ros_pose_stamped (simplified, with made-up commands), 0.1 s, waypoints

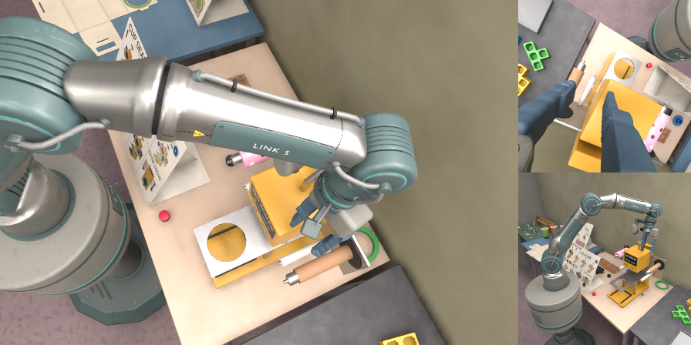R 447 -407 1157, -22 4 -97, 1 100 4, 46. Base. Camera 265 -456 1763, 27 26 -93, 80 -59 7
pose: {position: {x: 0.4474, y: -0.4069, z: 1.1570}, orientation: {x: -0.002, y: -0.994, z: -0.021, w: 0.112}}
gripper: {position: 0.0464}
base: {forward: 0.0000, left: 0.0000, turn_left: 0.000}

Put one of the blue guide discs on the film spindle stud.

pose: {position: {x: 0.4625, y: -0.3372, z: 1.1852}, orientation: {x: 0.068, y: -0.985, z: 0.034, w: 0.155}}
base: {forward: 0.0002, left: -0.0006, turn_left: 0.000}
